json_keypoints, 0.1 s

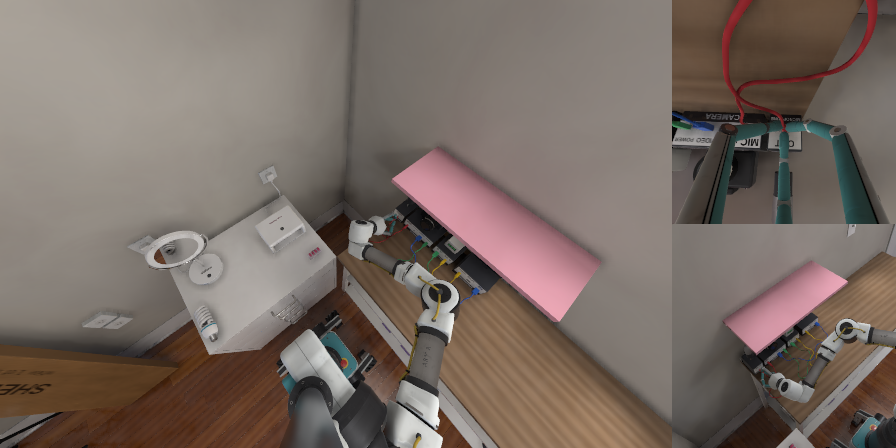R 678 266 799, 80 -5 -60, 33 87 37, 6, tips 0 -7 199, 5 6 197, -11 7 199. Base. Camera 129 48 1759, 30 35 -89, 76 -65 0
{"arm": {"points": [581.9, 271.2, 870.6, 673.5, 254.2, 793.9, 682.1, 277.2, 803.5], "thumb": [0.0, -7.2, 198.9], "index": [5.0, 6.5, 197.1], "middle": [-11.4, 6.9, 199.4]}, "base": [0.0, 0.0, 0.000]}

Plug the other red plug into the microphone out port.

{"arm": {"points": [582.6, 271.0, 870.5, 674.8, 255.3, 794.4, 682.4, 275.6, 803.0], "thumb": [0.0, 2.3, 196.0], "index": [-5.0, -8.6, 190.1], "middle": [-11.3, 6.9, 199.4]}, "base": [0.1, -0.1, 0.000]}
